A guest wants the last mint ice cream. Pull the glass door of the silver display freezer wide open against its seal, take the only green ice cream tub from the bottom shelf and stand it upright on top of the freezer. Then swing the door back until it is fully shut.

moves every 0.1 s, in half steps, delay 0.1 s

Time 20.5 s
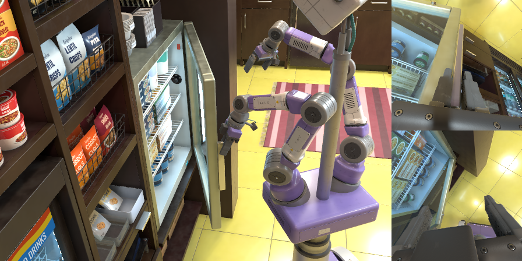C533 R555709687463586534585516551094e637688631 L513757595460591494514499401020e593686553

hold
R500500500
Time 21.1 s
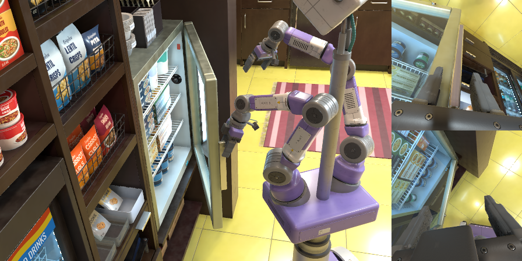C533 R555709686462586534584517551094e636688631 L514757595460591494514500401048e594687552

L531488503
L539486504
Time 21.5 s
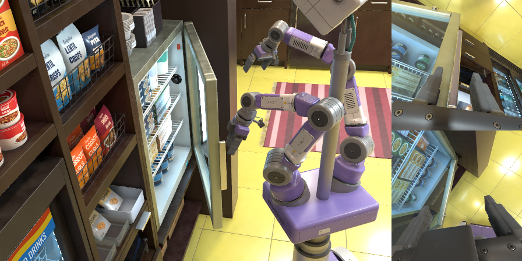C533 R555709686462586534584517551094e636688631 L521754596460591494514500401048e599689550

L507498502
L500500500500500500500
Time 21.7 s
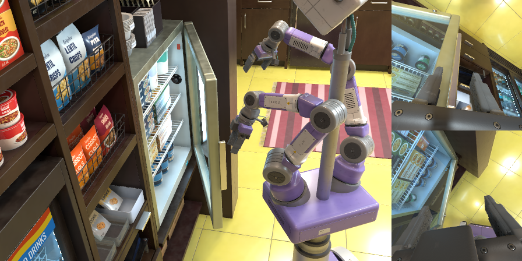C533 R555709686462586534584517551094e636688631 L523754596460591494514500401048e601691549

hold
hold
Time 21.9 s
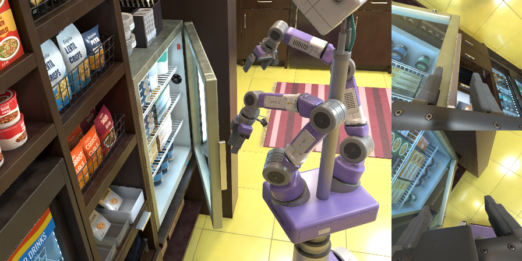C533 R555709686462586534584517551094e636688631 L523754596460591494514500401048e601691549

R500490500e498492501 L500492500e504492505
R500476500e498478501 L500476500e504476505
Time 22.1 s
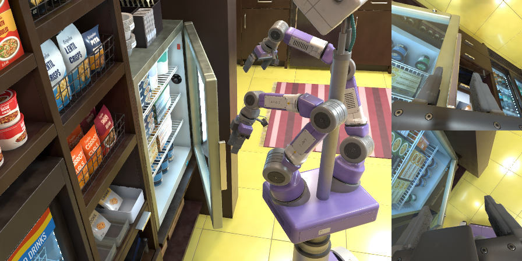C533 R555709686462586534584517551094e636688631 L523753596460591494514500401048e601691549

R500462500e498464501 L500462500e501464502
R500452500e494460502 L500452500e500458500
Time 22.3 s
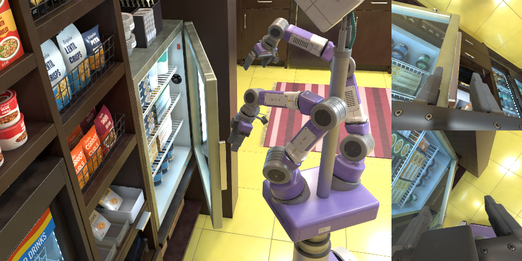C533 R555705686462586534584517551094e636686631 L523750596460591494514500401048e601689549

R500450500e493460501 L500450500e499458498
R498458501e497460500 L500458500e500460500
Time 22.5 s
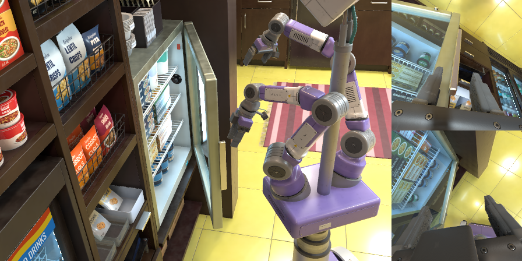C533 R555699686462586534584517551094e636682631 L523744596460591495514500401048e601684549

R500462500e500460500 L500462500e500460500
R500462500e500460500 L500460500e500460500
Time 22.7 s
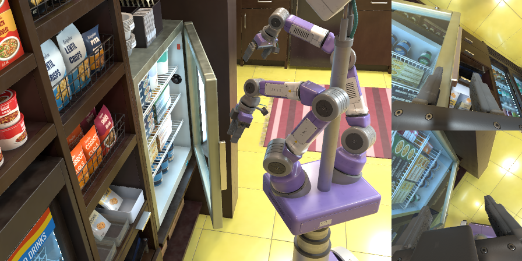C533 R555695686462586534584517551094e635677631 L523739596460591495514500401048e601680549

R500460500e500460500 L500460500e500460500
R500464500e503460500 L500466500e498460501
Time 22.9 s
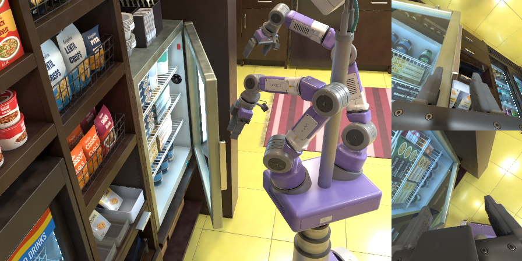C533 R555690686462586534584517551094e635673631 L523735596460591495514500401048e601675549

R500476500e507460499 L500478500e500462503
Re506478501
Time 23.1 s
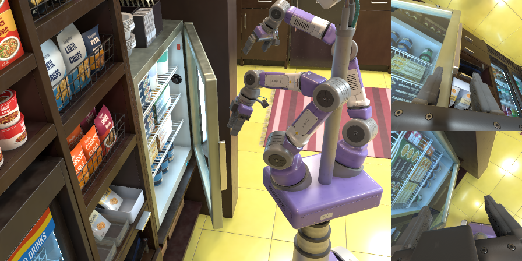C533 R555686686462586534584517551094e636668631 L523731596460591495514500401048e601671549

L500498500
hold
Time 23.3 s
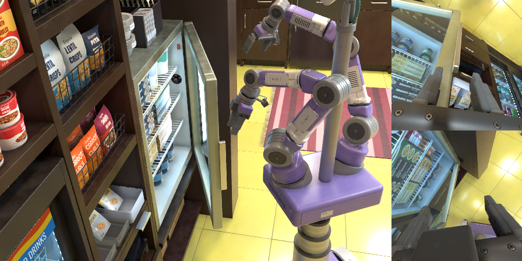C533 R555686686462586534584517551094e636665631 L523731596460591494514500401048e601668549

hold
hold
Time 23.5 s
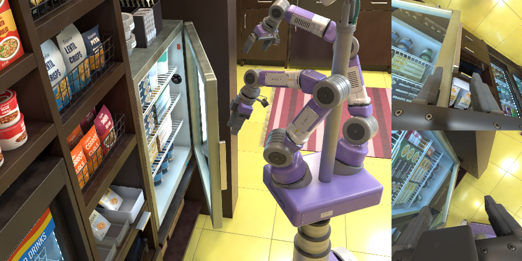C533 R555686686462586534584517551094e636666631 L523731596460591494514500401048e601668549

R489492493504498502500 L499496496503502497500
R474482488508498504500 L498494491507504496500
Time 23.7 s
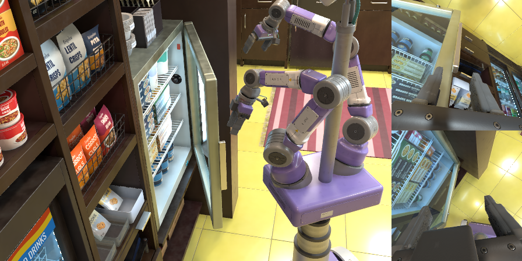C533 R555686686462586535584517551094e636666631 L523731596460591495514500401048e601668549

R453468474512496508500 L496494485511506494500
R433456462517492512500 L495494478514506491500
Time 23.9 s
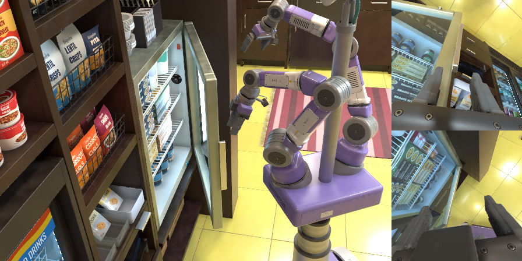C533 R551683684460584537583517553094e635665631 L522730595461592499512504401048e601669547

R422448455521490513500 L492496475518506490500
R417444452524490517500 L490500472518506490500
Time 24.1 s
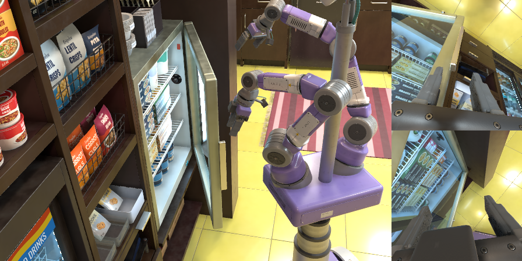C533 R543678680454579542581517557094e632665629 L522729592465593505510509401048e600670543

R416442448525490518500 L486506467515502490500
R414444446525490518500 L480510462515496490500
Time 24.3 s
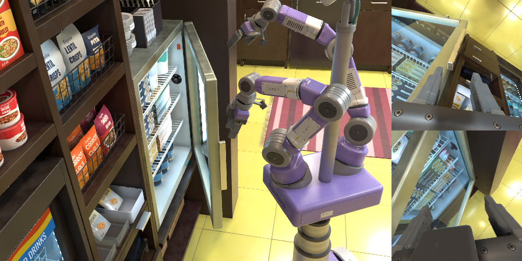C533 R534672674448571547577516561094e628665626 L521730589469594513508516402048e599672538

R416446445525490518500 L471516464512490490500
R416448442527490517500 L465522467509484492503
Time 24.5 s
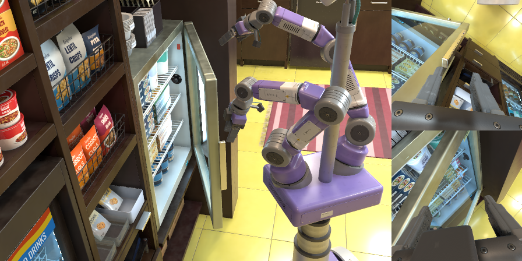C533 R527667669443565550575515565094e623665622 L519731586471594517510520403048e598673535

R415450441528490518500 L462526469506480495500
R415456438525490518500 L463528474502478496507
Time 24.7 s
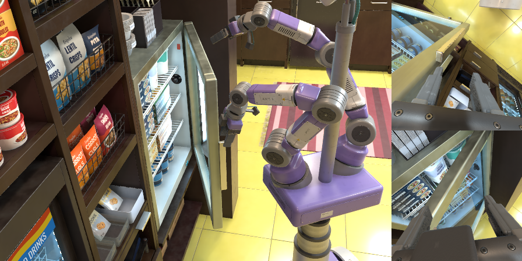C533 R515660661436554555570513570094e618666619 L514734581474595519518524405050e596672535

R415470435526492515500 L464528475500478497500
R417490434523496512500 L464528478500480497504
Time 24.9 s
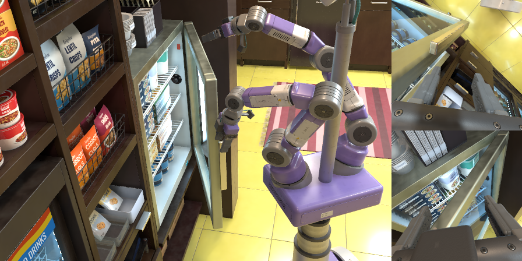C533 R506655654431544557567511574094e612668614 L510737578474595517526524407055e593669538

R430526446511502501500 L464530478500480497500
R450560464499506493500 L464530478499478498505
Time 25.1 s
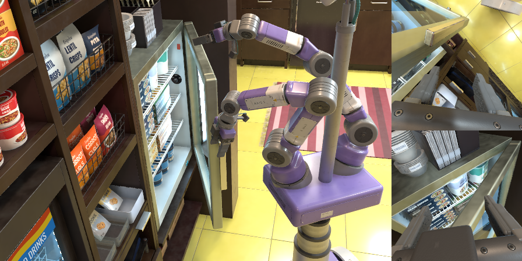C533 R497656647429537559566507575094e605671609 L506740576474595516534524409059e590667540

R475580489491510486500 L466530481498478501500
R501582507485512481500 L468530483500478500504
